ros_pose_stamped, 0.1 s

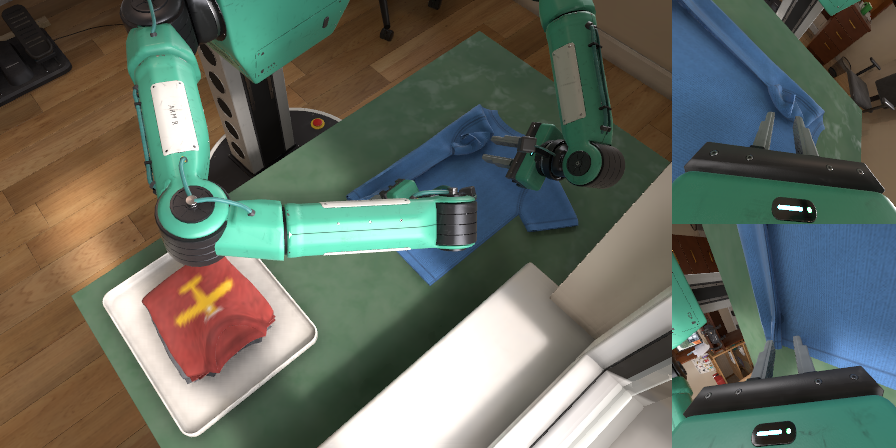R 517 -140 34, -71 5 -71, 70 -4 -71, 28. L 582 108 46, -81 5 -58, -25 87 42, 28. Base. Camera 834 -524 846, -38 32 -87, 69 72 -3
right_pose: {position: {x: 0.5165, y: -0.1398, z: 0.0345}, orientation: {x: -0.673, y: -0.632, z: 0.262, w: 0.281}}
right_gripper: {position: 0.0276}
left_pose: {position: {x: 0.5825, y: 0.1078, z: 0.0460}, orientation: {x: 0.216, y: -0.863, z: -0.135, w: 0.436}}
left_gripper: {position: 0.0284}
base: {forward: 0.0000, left: 0.0000, turn_left: 0.000}

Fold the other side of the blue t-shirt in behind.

right_pose: {position: {x: 0.5307, y: -0.1408, z: 0.0448}, orientation: {x: -0.678, y: -0.637, z: 0.249, w: 0.269}}
left_pose: {position: {x: 0.5955, y: 0.1067, z: 0.0554}, orientation: {x: 0.218, y: -0.871, z: -0.131, w: 0.421}}
